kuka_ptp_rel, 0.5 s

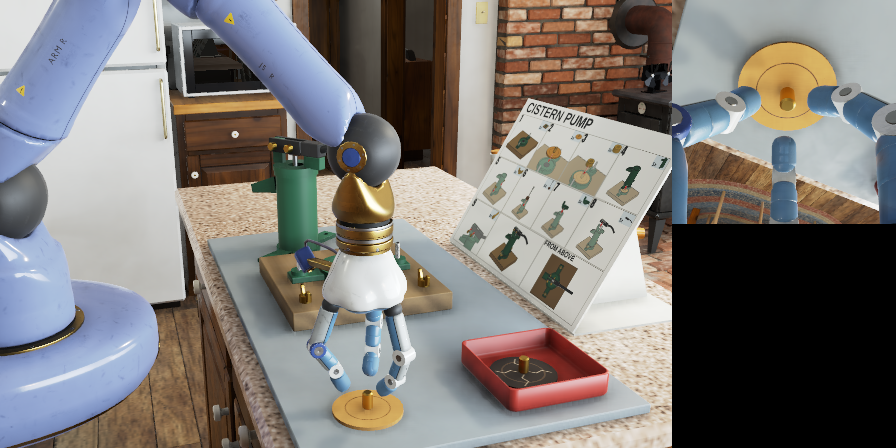R joints 21 29 -14 107 9 44 -40, 437 -237 968, 0 -1 -100, 100 0 0, 35, tips 0 -26 147, 22 13 147, -22 13 147. Torso joints 587. Base. Camera 193 -940 1377, 28 91 -30, 96 -29 -2

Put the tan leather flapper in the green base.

PTP_REL {A1 0.28, A2 2.12, A3 0.59, A4 0.43, A5 0.68, A6 -2.55, A7 -0.30}
GRIP(22.9)
SET_thumb({thumb_x 0.0, thumb_y 5.6, thumb_z 0.2})
SET_index({index_x -4.9, index_y -3.1, index_z -0.3})
SET_middle({middle_x 5.1, middle_y -3.1, middle_z 0.0})
